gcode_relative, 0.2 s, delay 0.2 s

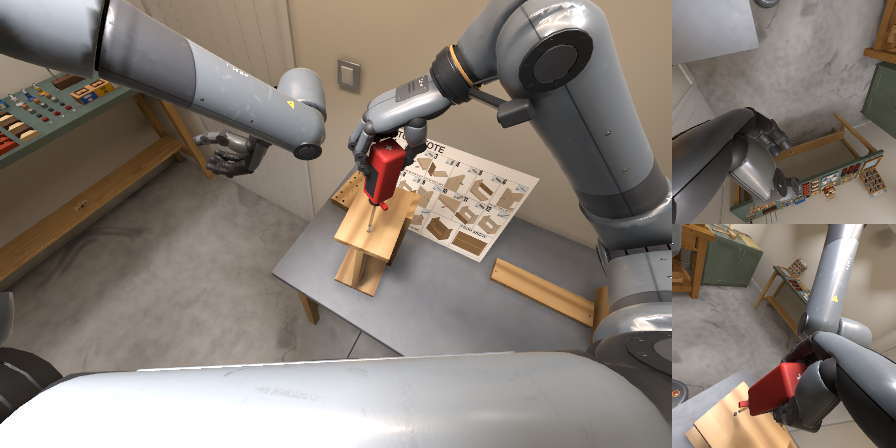R 413 -91 486, 0 1 -100, 19 98 1, 35, tips 8 20 122, 26 71 124, 6 72 124, -14 43 56. L 512 228 436, 10 99 0, -1 0 100, 40, tips 17 -19 124, 26 -75 125, 6 -75 124, -15 -76 121. Base. Head -2 58. Camera 120 -3 781, 53 -2 -85, -4 -100 0

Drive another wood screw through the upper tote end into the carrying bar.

T1 G91 G1 X0.8 Y-0.2 Z-7.4 A0.0 B0.0 C0.0 S20.3
T2 G91 G1 X0.0 Y0.0 Z0.0 A0.0 B0.0 C0.0 S40.0
